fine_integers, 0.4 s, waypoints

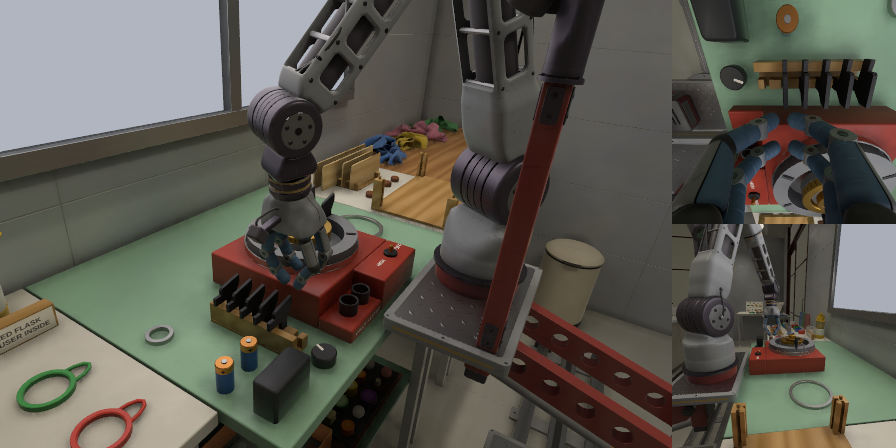R 524 293 111, 1 -17 -98, 100 3 0, 8, tips 18 -12 147, 18 12 146, -18 12 147, -18 -12 147. Base. Camera 182 788 486, 44 -79 -43, -85 -52 6
52370,29306,11107,20953,21585,-1817,830,1846,-1236,14653,1842,1194,14640,-1842,1197,14678,-1842,-1220,14651,0,0,0

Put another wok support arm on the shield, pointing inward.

52445,31897,9811,20950,21585,-1817,827,1846,-1252,14656,1842,1227,14652,-1842,1154,14669,-1842,-1198,14684,0,51,1
